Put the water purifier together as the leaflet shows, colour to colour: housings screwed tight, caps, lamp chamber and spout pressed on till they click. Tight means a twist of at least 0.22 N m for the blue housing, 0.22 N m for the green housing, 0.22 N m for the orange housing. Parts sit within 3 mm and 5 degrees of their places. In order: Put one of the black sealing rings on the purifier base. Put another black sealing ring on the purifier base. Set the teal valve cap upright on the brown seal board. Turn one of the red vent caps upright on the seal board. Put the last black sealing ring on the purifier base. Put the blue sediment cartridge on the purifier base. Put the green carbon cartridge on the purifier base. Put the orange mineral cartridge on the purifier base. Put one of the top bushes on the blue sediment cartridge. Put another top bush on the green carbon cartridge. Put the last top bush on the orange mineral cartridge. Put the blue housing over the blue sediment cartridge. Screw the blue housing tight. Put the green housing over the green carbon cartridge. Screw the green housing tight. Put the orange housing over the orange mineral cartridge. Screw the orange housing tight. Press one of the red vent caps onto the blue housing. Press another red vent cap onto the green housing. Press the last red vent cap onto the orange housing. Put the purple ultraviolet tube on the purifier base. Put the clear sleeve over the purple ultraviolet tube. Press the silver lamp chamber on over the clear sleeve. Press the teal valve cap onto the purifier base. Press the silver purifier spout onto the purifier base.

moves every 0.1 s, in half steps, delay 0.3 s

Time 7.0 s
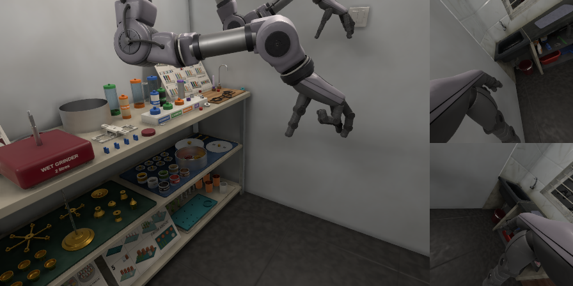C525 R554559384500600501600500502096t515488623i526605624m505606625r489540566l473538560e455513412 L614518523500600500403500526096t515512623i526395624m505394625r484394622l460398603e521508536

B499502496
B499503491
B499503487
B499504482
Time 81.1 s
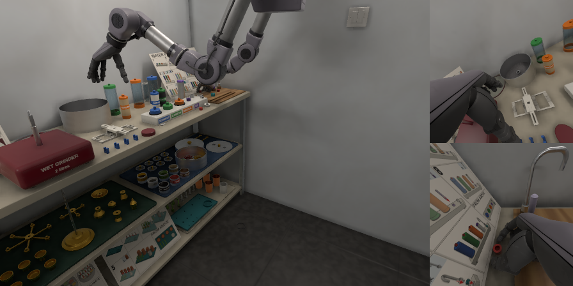C525 R472606677449579535569513571018t515523624i523570626m505544575r489540566l473538560e540537597 L403548495500600500594500467096t515512623i526395624m505394625r484394622l460398603e495538475

Rt500504500i500495500
Rt500504500i500494500
Rt500504500i500494500
Rt500501499i500497499
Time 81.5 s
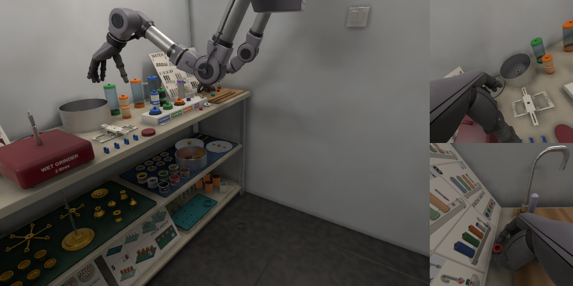C525 R472606677449579535569513571009t515529624i522564626m505544575r489540566l473538560e540537597 L403548495500600500594500467096t515512623i526395624m505394625r484394622l460398603e495538475

Rt500506498i499494497m500500498r500500499l500500499
R500496498500500498500t501510497i499490496m500500497r500500497l500500497
R502482496501496494500t501512497i499489496m500500497
R503468492505490489500t502510497i500492497m500500497r500500497
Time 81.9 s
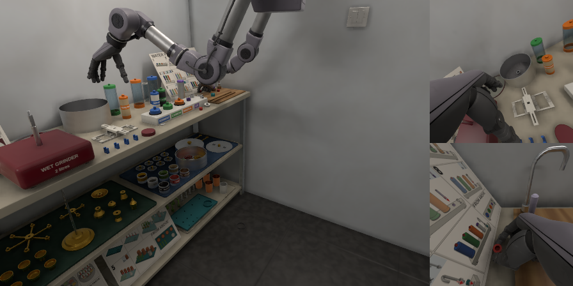C525 R472606678449579535569513571006t515531625i522561626m505544575r489540566l473538560e540537597 L403548495500600500594500467096t515512623i526395624m505394625r484394622l460398603e495538475

R506468483510482479500t502505499i500495499m500500497r500500497l500500498
R509478469513472468500t502504499i499496499m500500497l500500498
R509484457511464458500t502505499i499494498m500500497r500500497l500500498
R515486450511462453500i500492497m500500497r500501498l500500498
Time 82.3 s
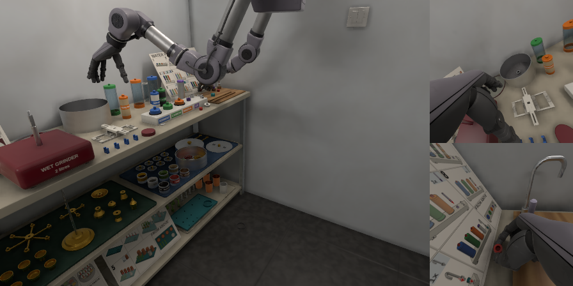C525 R473602677451580535567509574004t514532624i522559625m505544571r489540563l473538557e542538596 L403548495500600500594500467096t515512623i526395624m505394625r484394622l460398603e495538475

R519488452510462449500t502507498i499491497m500500497r500501498l500501498
R521490453506464447500t502509498m500500497r500501498l500501498
R528492461502466447500t502511497i499490497r500501498l500501498
R535494468500466446500t502509498i499491497m500501498r500501498l500501498
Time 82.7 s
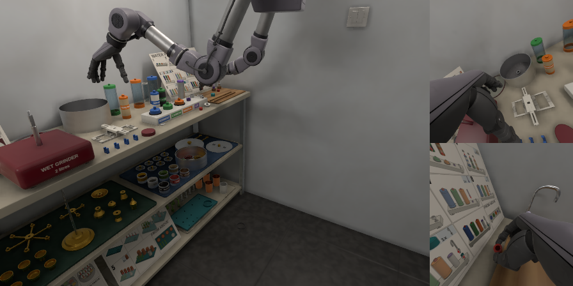C525 R476598668468589532547486587005t515532624i522560625m505544567r489540560l473538555e547541590 L403548495500600500594500467096t515512623i526395624m505394625r484394622l460398603e495538475

R542498479498468444500t502507498i499492497
R547500487495472440500t502506499i499493498r500501499l500501499
R548500495491476441500t502505499i499495498
R546502501490478443500t502507498i499494498
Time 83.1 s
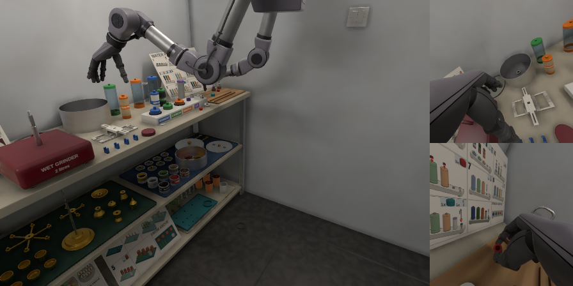C525 R483597660496595530515471595004t514533624i522560626m505544564r488542557l473539552e552543584 L403548495500600500594500467096t515512623i526395624m505394625r484394622l460398603e495538475

R543506503490482447500t502504499i500496499m500500501r500500501l500500501
R537510504490486451500m500499502r500499502l500499502
R522518502494492464500m500499503
R512524501496496478500i499495498r500499502
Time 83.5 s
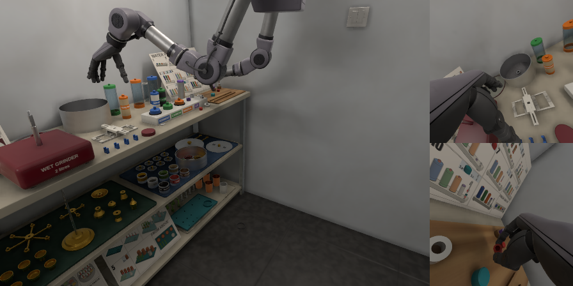C525 R494597658530591527485476596005t515532624i522560625m505545563r488543556l472540551e554544584 L403548495500600500594500467096t515512623i526395624m505394625r484394622l460398603e495538475

R504516500497498490500
R502506500
hold
hold
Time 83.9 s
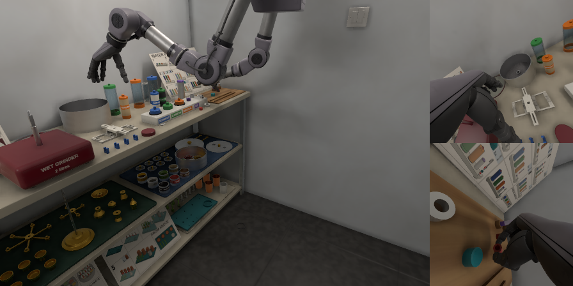C525 R500600658552582526473487595005t515532624i522560626m505544566r488542558l473539553e551543585 L403548495500600500594500467096t515512623i526395624m505394625r484394622l460398603e495538475

R500506500
R500512500t501503499i500496499l500500501
R500510500t500501500i500499500l500500501
Rt500499500i500501500l500500499
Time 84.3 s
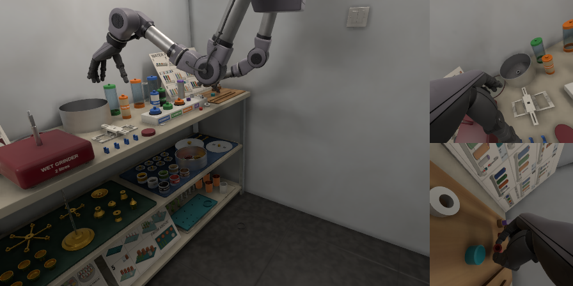C525 R500601658553581525473488595005t515532624i522560625m505544566r488541559l473539553e551543585 L403548495500600500594500467096t515512623i526395624m505394625r484394622l460398603e495538475

Rl500500499
Rt500499500i500501500
Rt500499500i500501500
Rt500497500i500503500
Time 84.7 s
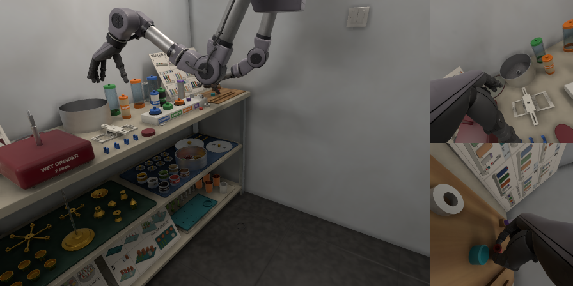C525 R500602658553581525473488595007t515530624i522561626m505544566r488541559l473539553e551543586 L403548495500600500594500467096t515512623i526395624m505394625r484394622l460398603e495538475

Rt500494500i501507500m500500502r500499502l500499502
Rt500494500i501507500m500500505r500499504l500499504
Rm500500506r500499505l500499505
Rm500500505r500500504l500500504
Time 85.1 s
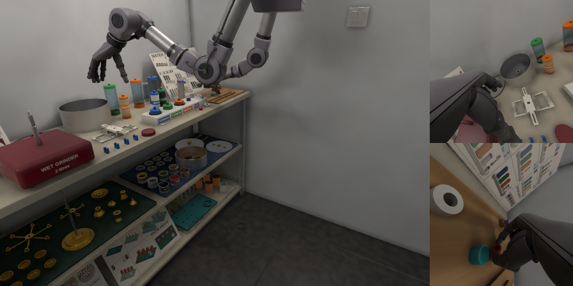C525 R500602658553581525473488595010t515528624i522563626m505544566r488541559l473539553e551543586 L403548495500600500594500467096t515512623i526395624m505394625r484394622l460398603e495538475

Rt500499500r500500503l500500503
R500498500
R500488500499500506500m500500501
R502476502494500515500
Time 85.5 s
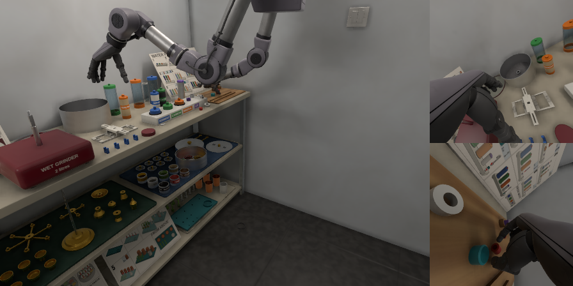C525 R500602658553581525473488595018t515524624i522570626m505544573r489540565l473538558e551543586 L403548495500600500594500467096t515512623i526395624m505394625r484394622l460398603e495538475

R506476503487500528500
R508484503480502540500
R509490505477502547500
R509490505476500551500
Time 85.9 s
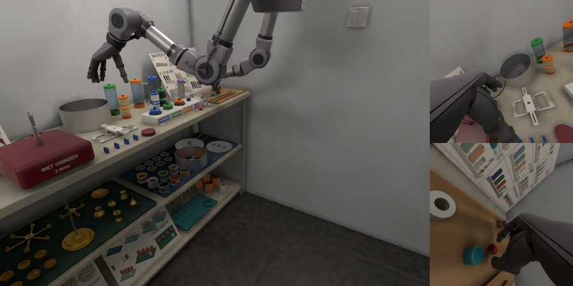C525 R500599658547585523474489596018t515523624i522570626m505544574r489540566l473538559e553543586 L403548495500600500594500467096t515512623i526395624m505394625r484394622l460398603e495538475

R511488505476500553500
R513490505474500555500
R513492505474500553500
R513494507474500553500
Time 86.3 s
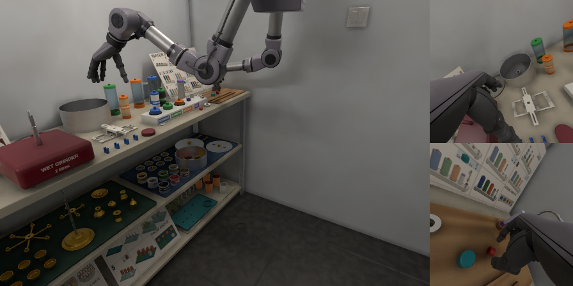C525 R501597659514599507477496597018t515523624i522570626m505544574r489540566l473538559e568544590 L403548495500600500594500467096t515512623i526395624m505394625r484394622l460398603e495538474

R513498505477500547500
R513502505480500540500
R510504503484502534500
R506504503487502528500
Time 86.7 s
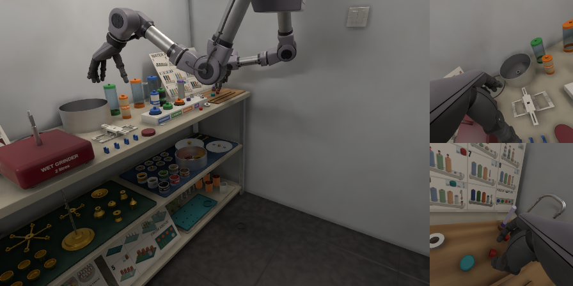C525 R502596659477597489477505597018t515523624i523570626m505544574r489540566l473538559e589538600 L403548495500600500594500467096t515512623i526395624m505394625r484394622l460398603e495538474

R504504502492500517500
hold
hold
hold
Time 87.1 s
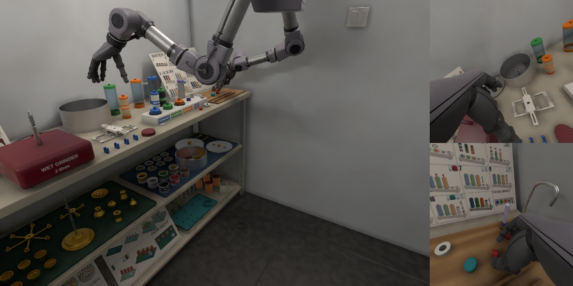C525 R503596659456587479475510596018t515523624i523570626m505544574r489540566l473538559e599531606 L403548495500600500594500467096t515512623i526395624m505394625r484394622l460398603e495538475

hold
R496516498500510500500
R492530497500516502500
R493534493500514502500
R498528496500506500500
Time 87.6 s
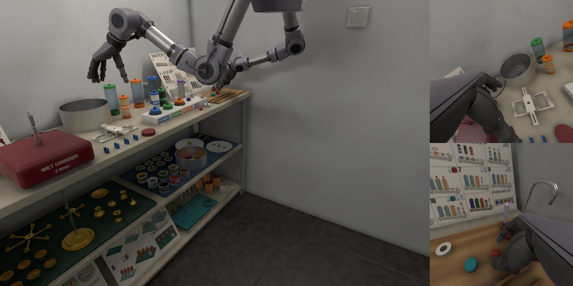C525 R503596659455587479475510596018t515523624i523570626m505544574r489540566l473538559e600531607 L403548495500600500594500467096t515512623i526395624m505394625r484394622l460398603e495538475

R500520500
R500512502t500502500i500498500
R500506500t500505500i500495500
Rt500505500
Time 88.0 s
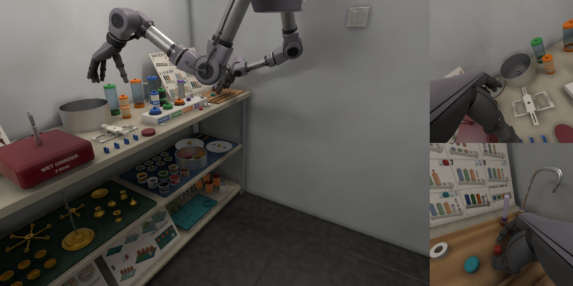C525 R502602658453586483483510598018t515523624i523570626m505544574r489540566l473538559e596535601 L403548495500600500594500467096t515512623i526395624m505394625r484394622l460398603e495538475

Rt500505500i500495500
Rt500504500i500494500
Rt500504500i500494500
Rt500504500i500494500
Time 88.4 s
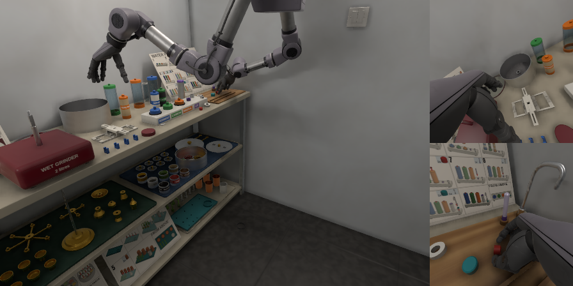C525 R501603659453586483483510598013t515527624i522567626m505544574r489540566l473538559e595535601 L403548495500600500594500467096t515512623i526395624m505394625r484394622l460398603e495538475

Rt500504500i499493499
Rt500501500i500496499
R502504498t500505498i499493497m500500499r500500499l500500499
R502500498t501509497i499489496m500500497r500500497l500500497
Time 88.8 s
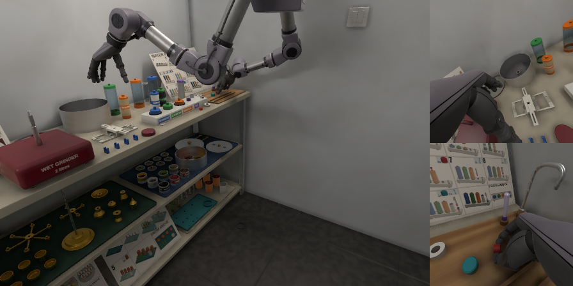C525 R501603659453586483483510598007t515531624i522563626m505544574r489540566l473538559e595535601 L403548495500600500594500467096t515512623i526395624m505394625r484394622l460398603e495538475

R502488498506496495500t501511496i499488495
R500476498513492490500t501510497i499491497m500500497r500500497
R496478496526486481500t502506499i500495499m500500497r500500497l500500498
R495486494535482472500t503505499i500496499m500500497l500500498
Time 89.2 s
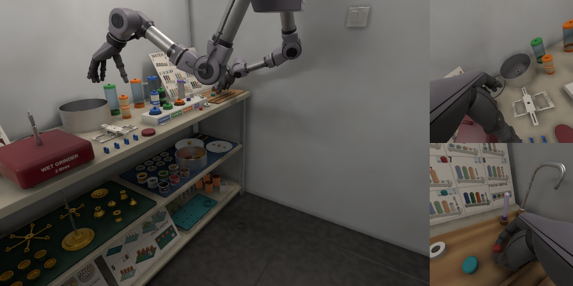C525 R501603659453586483483510598005t515532624i522560625m505544573r489540565l473538558e595535601 L403548495500600500594500467096t515512623i526395624m505394625r484394622l460398603e495538475

R493490493541478467500m500500497r500501497l500500498
R491492495542476463500t501504499m500500497l500501498
R493494495542478459500t501506498i500494498
R491494495540480457500t500505499i499495499
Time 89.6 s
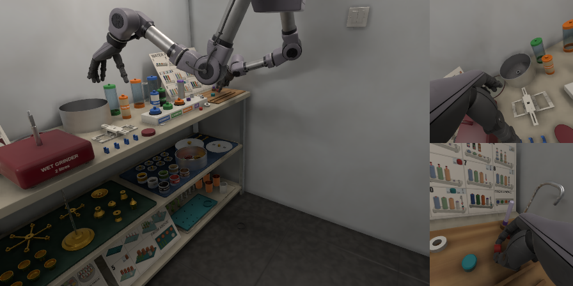C525 R502600658466594494475497597005t515532624i522561626m505544569r489540561l473538555e594537598 L403548495500600500594500467096t515512623i526395624m505394625r484394622l460398603e495538475

R491496495538482458500t501506498i500494498
R489498495537482456500t501505499i500495499
R491504493537484454500m500500501
R491508493535486452500
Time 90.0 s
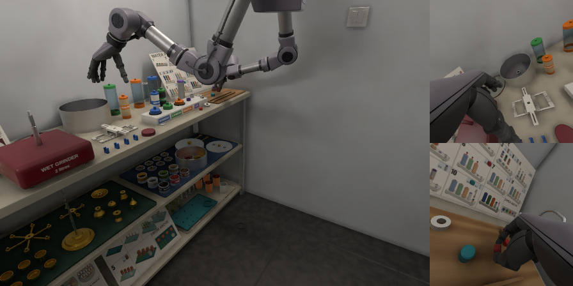C525 R501598658493598520456479587005t515532624i522560626m505544566r488541559l473539553e587541590 L403548495500600500594500467096t515512623i526395624m505394625r484394622l460398603e495538475

R491510495531490454500r500500501
R494510499528492459500
R496510498524494463500
R498510498523496467500
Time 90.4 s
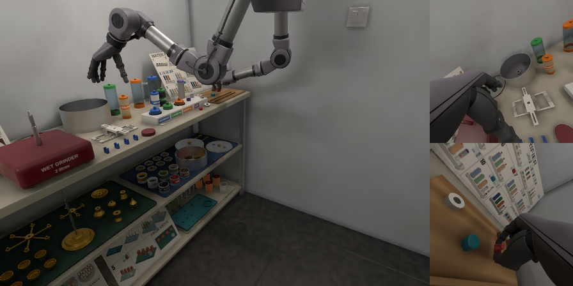C525 R500598658520587545438476575005t515532624i522560626m505544567r488541559l473539553e577544583 L403548495500600500594500467096t515512623i526395624m505394625r484394622l460398603e495538475

R498514498515498476500
R498518498510498483500
hold
R500506500
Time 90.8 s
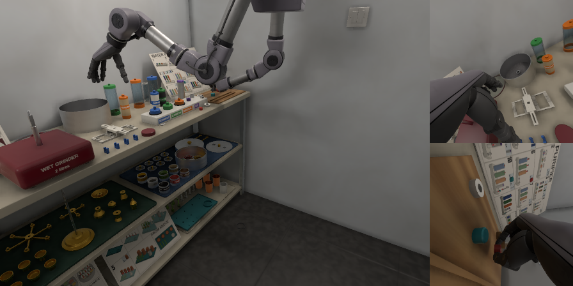C525 R500599658540568561429481567005t515532624i522560626m505544567r488541560l473539553e568545581 L403548495500600500594500467096t515512623i526395624m505394625r484394622l460398603e495538475

hold
hold
R500504500500500500500
R500510500t501504499i500496499
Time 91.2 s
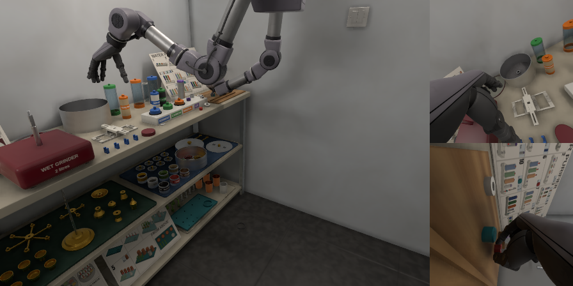C525 R500602658544562565427483566005t515532624i522560626m505544567r488541560l473539553e565545581 L403548495500600500594500467096t515512623i526395624m505394625r484394622l460398603e495538475

Rt500501500i500499500
Rt500499500i500501500
hold
Rt500499500i500501500
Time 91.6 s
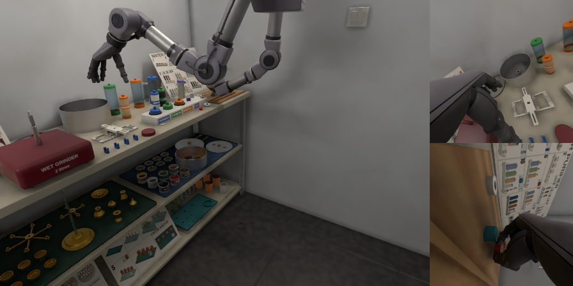C525 R500603658544562565427484566005t515532624i522561626m505544567r488541560l473539553e565545581 L403548495500600500594500467096t515512623i526395624m505394625r484394622l460398603e495538475

Rt500499500i500501500
Rt500497500i500503500
Rt501494500i501509500m500500502r500499502l500499502
Rt501493500i501509499m500500505r500499504l500499504
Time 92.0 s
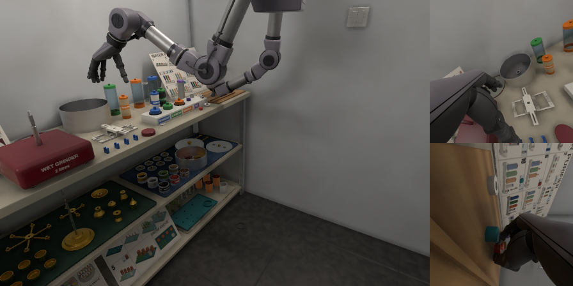C525 R500603658544562565427483566007t514531624i522562626m505544567r488541560l473539553e565545581 L403548495500600500594500467096t515512623i526395624m505394625r484394622l460398603e495538475

Ri501506499m500500505r500499505l500499505
Rt500496500i500501500m500500504
Rt501496500m500500503r500500502l500500502
R500500498r500500501l500500501
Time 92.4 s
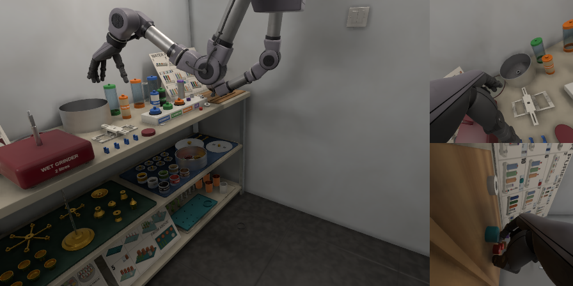C525 R500603658544562565427483566015t515526624i522569626m505544569r489540562l473538555e565545581 L403548495500600500594500467096t515512623i526395624m505394625r484394622l460398603e495538475

R500490498r500500501
R502478498
R500466500t500500501
R500462502t500501501
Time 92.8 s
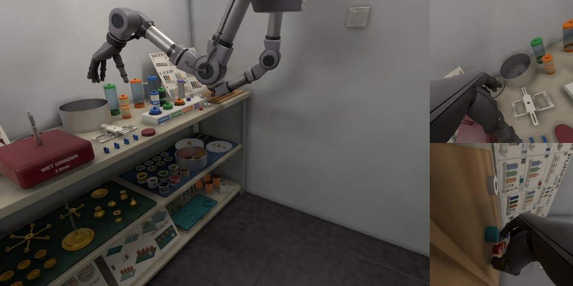C525 R500603658544562565427484566019t515523624i523570626m505543574r489540565l473538559e565545581 L403548495500600500594500467096t515512623i526395624m505394625r484394622l460398603e495538475

R500474500t500502500
hold
hold
hold
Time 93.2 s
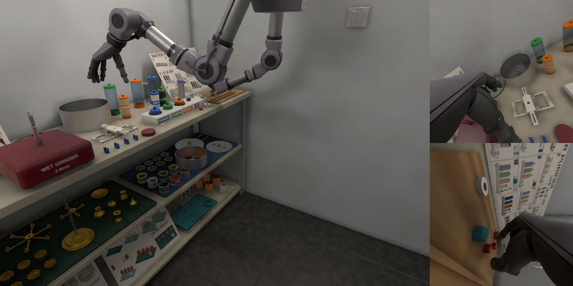C525 R500597658544562565427484566020t515521625i523570626m505544574r489540566l473538559e567545580 L403548495500600500594500467096t515512623i526395624m505394625r484394622l460398603e495538475

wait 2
Rt499499500i500502500m500500501
Rt499492502i501510502m500501512
Rt499479502i502523502m500514535
Rt500471499i503527499m500537546
Rt501474497i502523497m500557537
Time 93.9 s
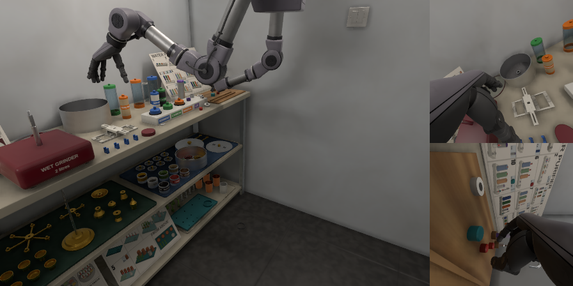C525 R500596658544562565427484566019t515523624i523570626m505544574r489540566l473538559e567545580 L403548495500600500594500467096t515512623i526395624m505394625r484394622l460398603e495538475

Ri501513496m500549516
hold
Rm500511499
hold
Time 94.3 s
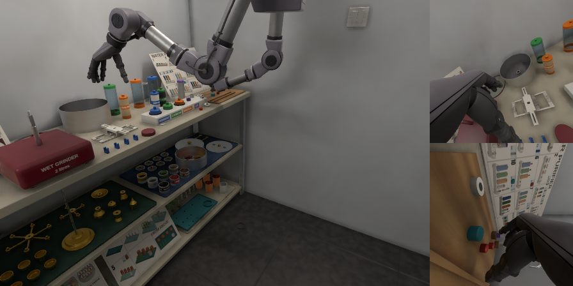C525 R500596658544562565427483566077t515495625i525597627m505577623r489540566l473538559e567545580 L403548495500600500594500467096t515512623i526395624m505394625r484394622l460398603e495538475

R510492497498496498500t500502501i500499500m500495500
R525478487493490495500t500506501i500496500m500491500
R547476473489480491500t500509501i499493499m500488500
R572484458485472490500t500511501i500495499m500489500
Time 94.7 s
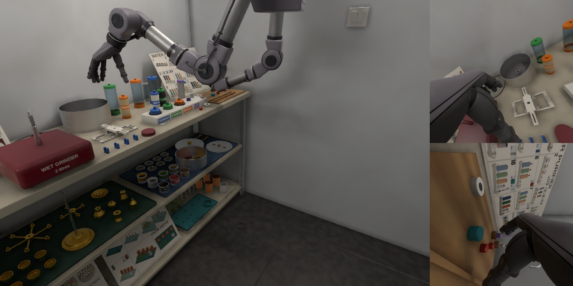C525 R500596658544562565427483566096t515488623i525601626m505606625r489540566l473538559e567545580 L403548495500600500594500467096t515512623i526395624m505394625r484394622l460398603e495538475

R589494448483468488500t500510500i500497498m500495500
R596498445481466488500i500501499m500496500
R596504443479466488500t499500499i500498500m500498500
R596508441477466491500t499500500i500497500
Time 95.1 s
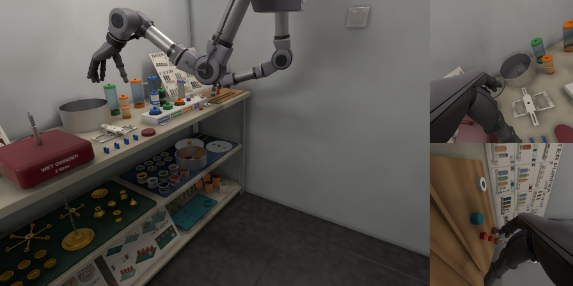C525 R509592653539565565418492557081t515497625i525592626m505594625r489540566l473538559e582544576 L403548495500600500594500467096t515512623i526395624m505394625r484394622l460398603e495538474

R588518438475466491500t500502500i500499500
R577532431475466493500t500508500i500499500m500498500r500500499l500500499
R556550425473466493500t500501500m500499500r500500501l500500501
R532564424471468493500t500501500i500498500m500498500r500500501l500500501
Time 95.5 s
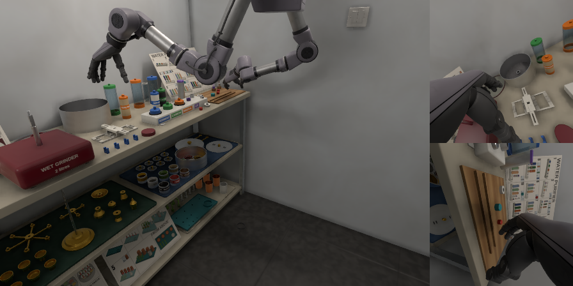C525 R528592641528572564406506535073t515502625i524591626m505590625r489540566l473538559e608534572 L403548495500600500594500467096t515512623i526395624m505394625r484394622l460398603e495538474

R510574426471468495500t500497500i500499500m500501500r500500501l500500501
R496580428470468497500
R490584429468470498500m500501500
R488584431468470498500
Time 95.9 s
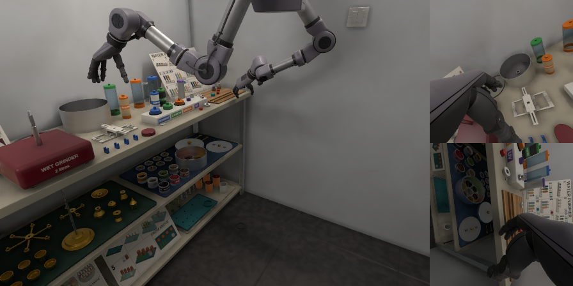C525 R540602625518582555402516508068t515506625i524590626m505589625r489540566l473537560e621525567 L403548495500600500594500467096t515512623i526395624m505394625r484394622l460398603e495538475

R486584431466470500500
R488586431464472500500
R486586431464472500500
R486584433464474500500
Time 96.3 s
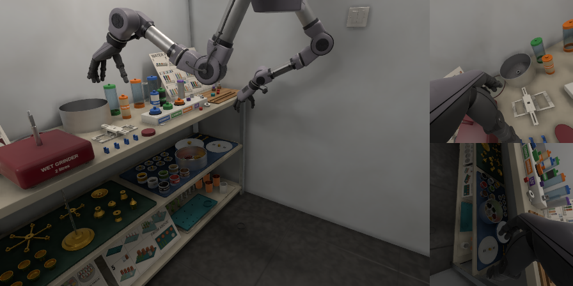C525 R539619610509591540403517483070t515504625i524589626m505589625r489540567l473538560e617528563 L403548495500600500594500467096t515512623i526395624m505394625r484394622l460398603e495538475

R486580433464474502500
R487574439466478502500
R489556455472484501500
R494528479484492502500
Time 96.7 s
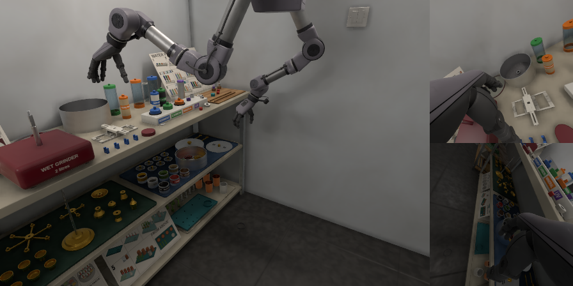C525 R536637595503598518409510461070t515504625i524589626m505589625r489540567l473538560e609534566 L403548495500600500594500467096t515512623i526395624m505394625r484394622l460398603e495538475

R498508496
hold
hold
hold
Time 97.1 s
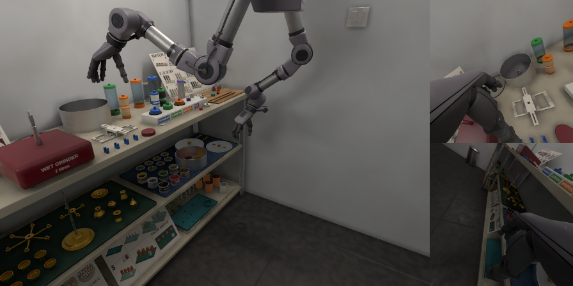C525 R534648585500600501414500449070t515504625i524589626m505589625r489540567l473538560e600539571 L403548495500600500594500467096t515512623i526395624m505394625r484394622l460398603e495538475

B500500501
B497497509
B492492523
B486486539
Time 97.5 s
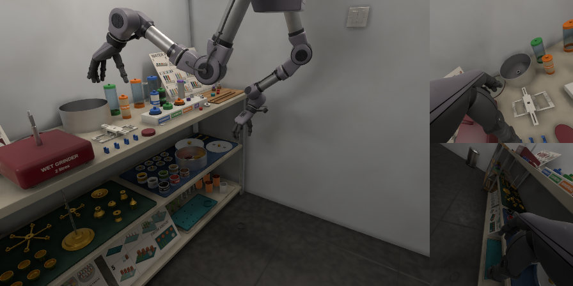C525 R534648585500600500414500449070t515504625i524589626m505589625r489540567l473538560e599539572 L403548495500600500594500467096t515512623i526395624m505394625r484394622l460398603e495538475

B482480553
B478476564
B476474570
B476473572
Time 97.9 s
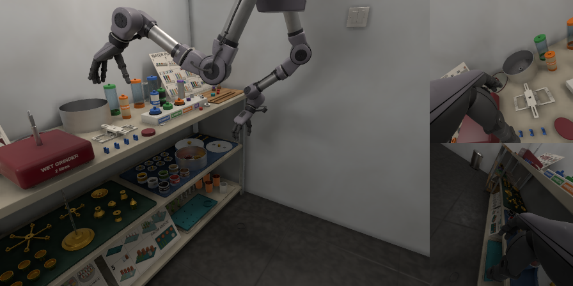C525 R533648585500600500417500444070t515504625i524589626m505589625r489540567l473538560e599539576 L408547488500600500596500472096t515512623i526395624m505394625r484394622l460398603e501538473

B477473570
B479476563
B481480554
B485485542
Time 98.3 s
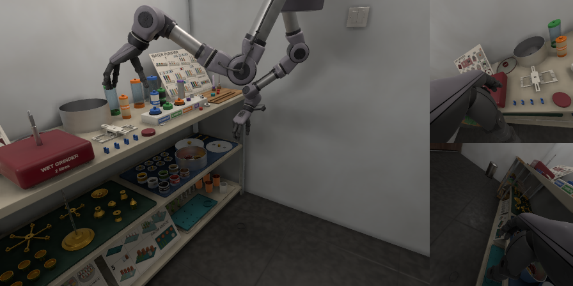C525 R533648586500600500430500429070t515504625i524589626m505589625r489540567l473538560e599539591 L430548466500600500600500492096t515512623i526395624m505394625r484394622l460398603e523538470

B491491526
hold
hold
hold
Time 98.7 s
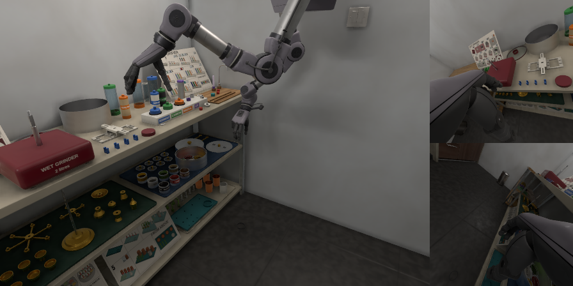C525 R533648588500600500442500418070t515504625i524589626m505589625r489540567l473538560e597539602 L450548453500600500600500508096t515512623i526395624m505394625r484394622l460398603e542538471

hold
hold
hold
hold
